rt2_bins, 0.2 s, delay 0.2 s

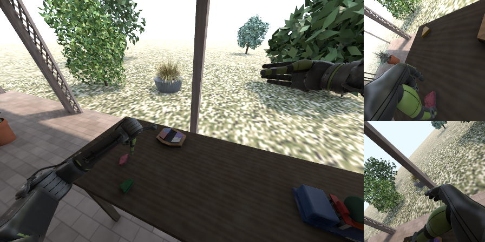R 534 -199 479, 40 90 -15, 91 -42 -8, 96, tips 15 -12 123, 21 106 124, 4 106 125, -13 107 122, -28 104 102. L 522 343 72, -14 17 -97, -76 -65 0, 44, tips 15 -6 124, 15 -87 125, 7 -43 74, -10 -40 66, -21 -39 60. Base. Camera 109 10 567, 81 10 -58, 12 -99 0

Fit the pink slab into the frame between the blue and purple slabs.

0 128 128 128 128 128 128 0 128 128 128 128 128 128 128 128 128 128 128 128 128 128 128 122 132 128 132 131 123 140 128 128 128 128 128 128 128 128 128 128 128 128 128 128 128 128 128 128
